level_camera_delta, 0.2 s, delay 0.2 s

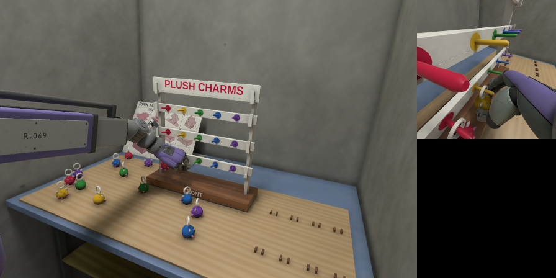R -94 404 904, 14 86 50, 96 0 -27, 31, tips 15 24 122, 24 70 123, 6 69 123, -8 28 65, -17 31 56. Base. Camera 515, 1 30 95, 100 -4 0

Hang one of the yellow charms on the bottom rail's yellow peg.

R501503503500500500502t500499500i500501500m500501500r499500500l500500499 B500500500
